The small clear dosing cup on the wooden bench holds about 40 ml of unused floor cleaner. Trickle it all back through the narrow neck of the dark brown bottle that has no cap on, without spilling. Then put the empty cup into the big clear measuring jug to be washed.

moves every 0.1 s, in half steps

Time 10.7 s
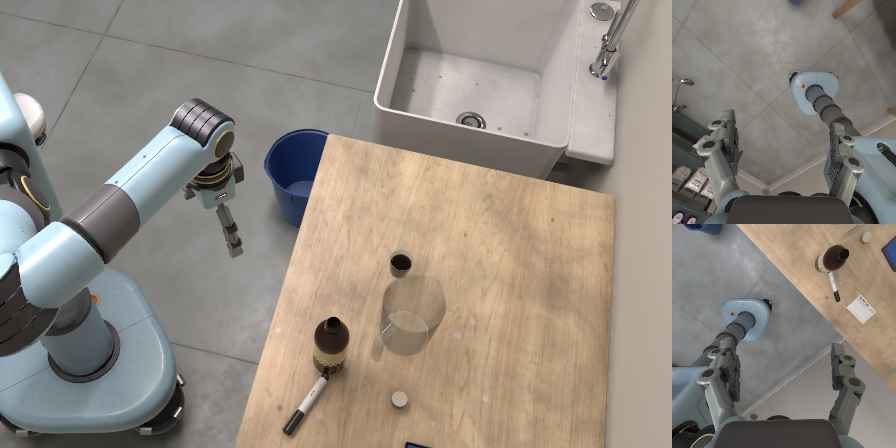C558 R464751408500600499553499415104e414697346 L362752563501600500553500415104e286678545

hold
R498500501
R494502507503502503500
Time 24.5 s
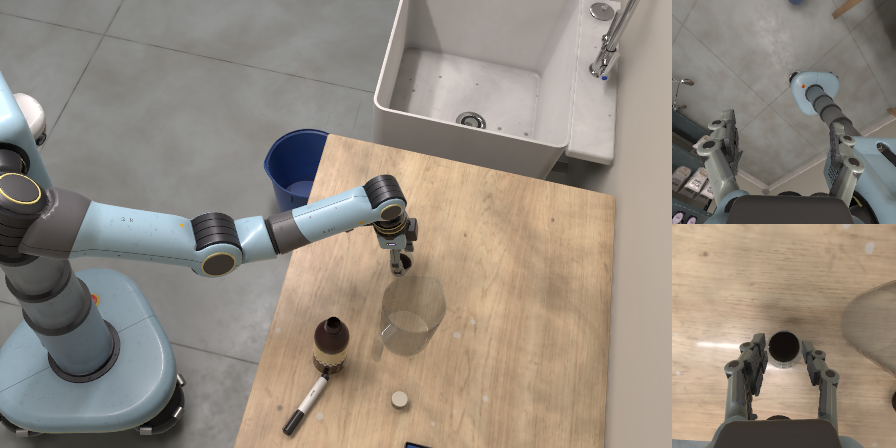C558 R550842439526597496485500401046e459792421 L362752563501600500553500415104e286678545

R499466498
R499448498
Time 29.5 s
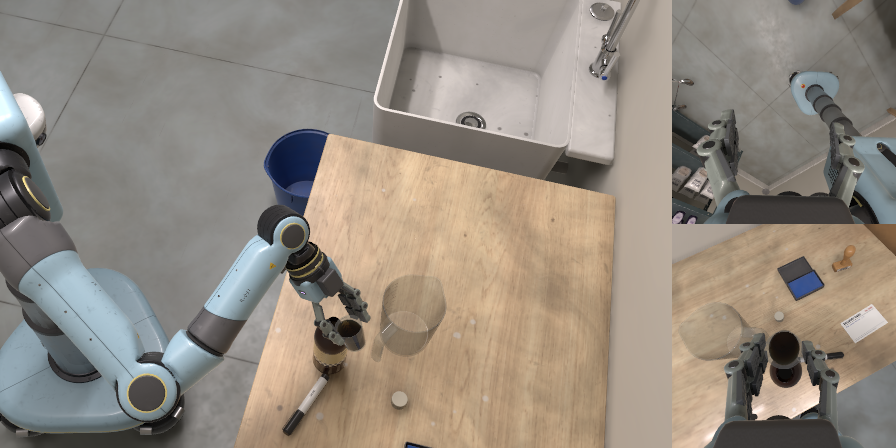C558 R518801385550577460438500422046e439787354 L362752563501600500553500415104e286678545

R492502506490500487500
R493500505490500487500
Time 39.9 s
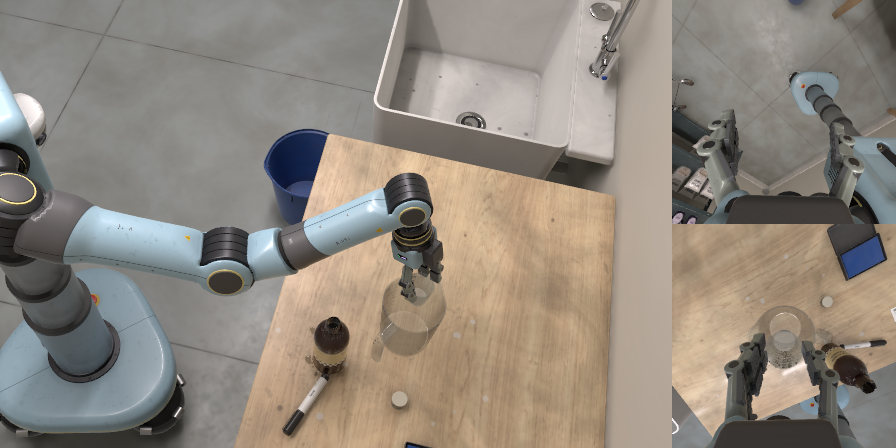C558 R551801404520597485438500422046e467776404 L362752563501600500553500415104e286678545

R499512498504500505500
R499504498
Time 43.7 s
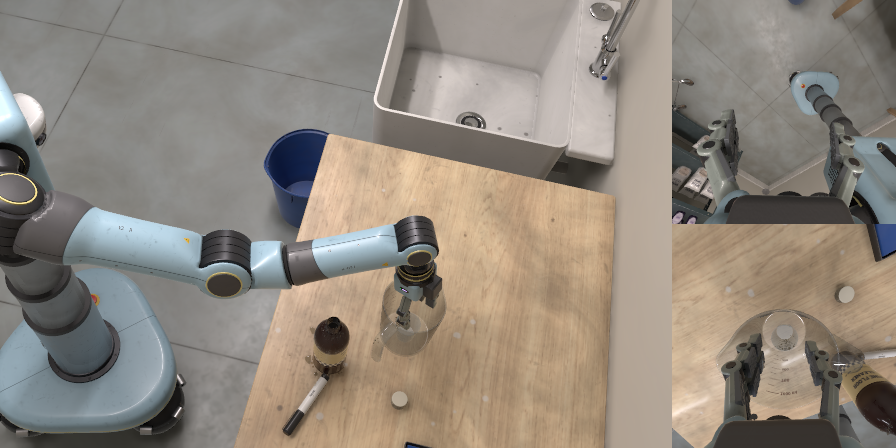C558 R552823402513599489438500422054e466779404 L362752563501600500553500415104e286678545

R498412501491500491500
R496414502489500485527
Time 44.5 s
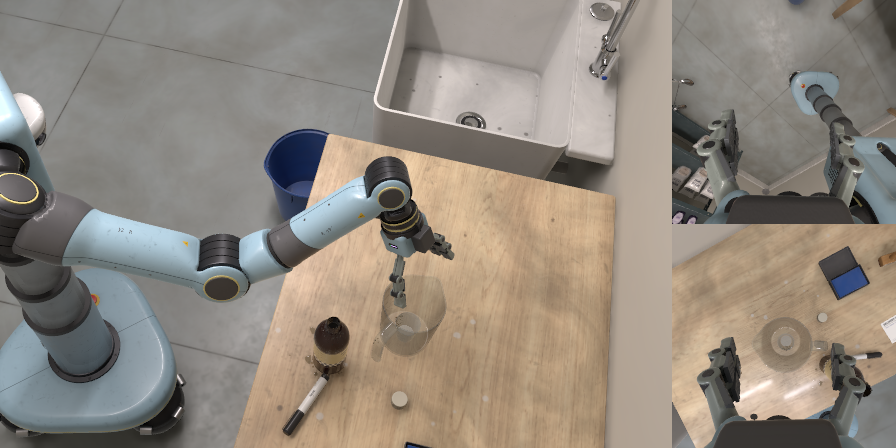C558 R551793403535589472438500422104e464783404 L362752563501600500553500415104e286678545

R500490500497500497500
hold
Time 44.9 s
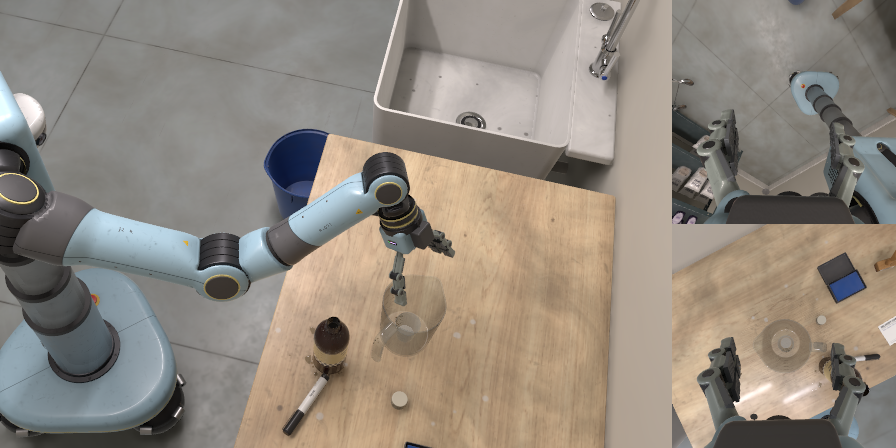C558 R551792403537588470438500422104e464783405 L362752563501600500553500415104e286678545

hold
hold
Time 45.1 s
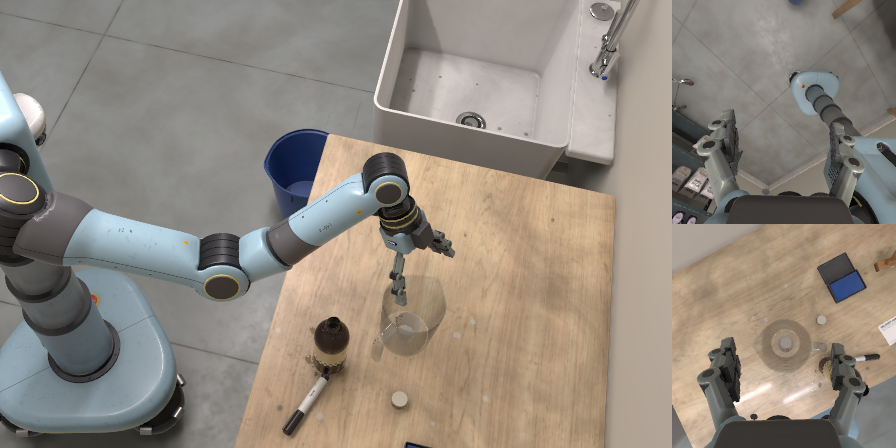C558 R551792403537588470438500422104e464783405 L362752563501600500553500415104e286678545

hold
hold
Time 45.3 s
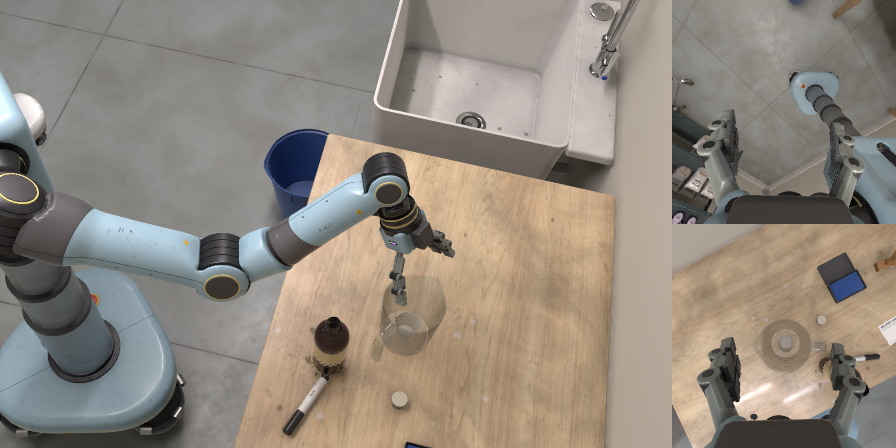C558 R551792403537588470438500422104e464783405 L362752563501600500553500415104e286678545

hold
hold
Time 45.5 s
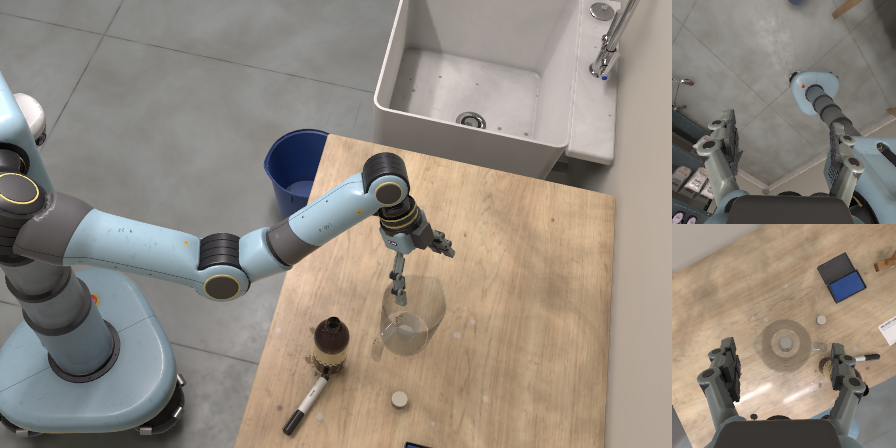C558 R551792403537588470438500422104e464783405 L362752563501600500553500415104e286678545

hold
hold
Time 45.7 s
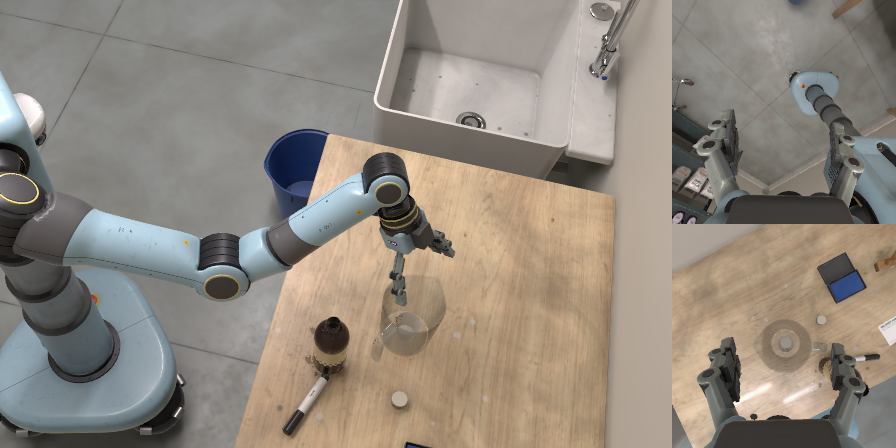C558 R551792403537588470438500422104e464783405 L362752563501600500553500415104e286678545

hold
hold
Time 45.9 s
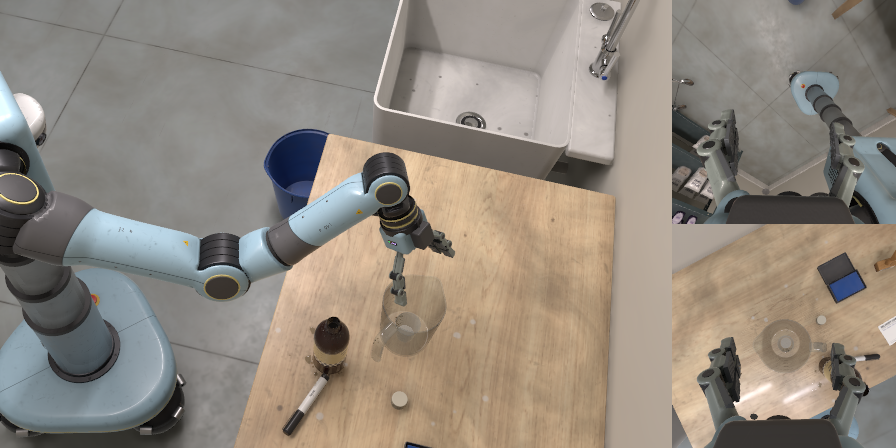C558 R551792403537588470438500422104e464783405 L362752563501600500553500415104e286678545

hold
hold
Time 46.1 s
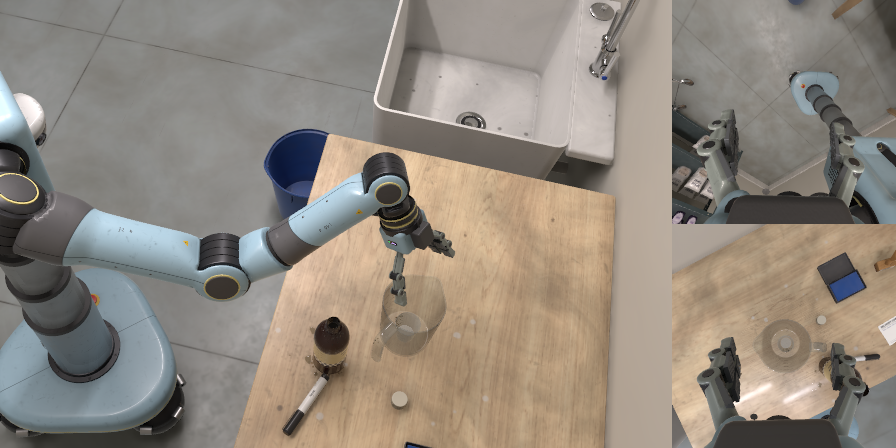C558 R551792403537588470438500422104e464783405 L362752563501600500553500415104e286678545

done
